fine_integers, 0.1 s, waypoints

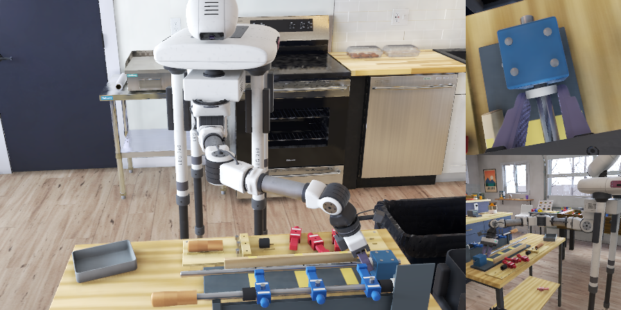R 740 505 879, -9 44 -90, 98 21 0, 32. Base. Camera 1897 313 1670, -91 -13 -39, -14 99 -2
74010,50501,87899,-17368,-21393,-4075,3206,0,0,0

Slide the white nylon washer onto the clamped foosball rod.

73982,50742,87899,-17357,-21392,-4085,2223,-14,-20,2
